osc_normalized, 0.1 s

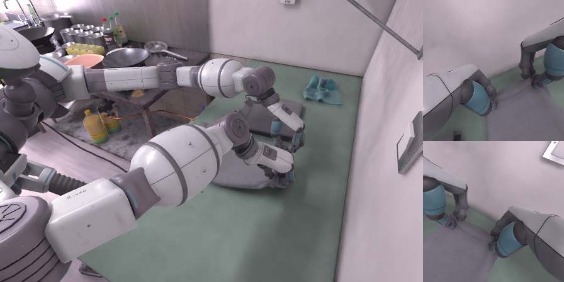R 942 -130 115, 16 16 -97, 94 -33 10, 0, tips 22 47 153, 30 68 154, 6 67 154. L 993 -11 113, -3 -22 -98, -90 43 -7, 0, tips 22 -50 152, 30 -70 153, 6 -71 153. Base. Camera 785 -590 697, -6 73 -68, 100 3 -5

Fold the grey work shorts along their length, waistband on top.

[0.011, -0.006, 0.021, -0.003, -0.006, 0.000, 0.99, 0.000, 0.000, 0.000, 0.000, 0.000, 0.000, 0.000, 0.000, 0.000, 0.009, -0.005, 0.018, 0.002, -0.010, 0.000, 1.00, 0.000, 0.000, 0.000, 0.000, 0.000, 0.000, 0.000, 0.000, 0.000, 0.000, 0.000, 0.000]
